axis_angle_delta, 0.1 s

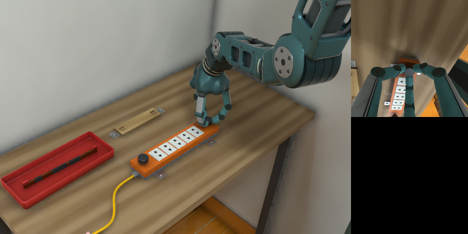R 406 -113 46, -10 2 -99, -97 23 11, 18, tips 0 -18 151, 15 8 151, -14 8 151. Base. Camera -174 577 733, 57 -56 -61, -67 -74 5

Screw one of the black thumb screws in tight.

position: 0.1 -0.1 0.2; rotation: 0.00 0.00 1.00 3.2; gripper: 0.4; thumb: 0.0 0.2 -0.1; index: -0.2 -0.2 -0.1; middle: 0.2 -0.2 -0.1
base: 0.0 0.0 0.0
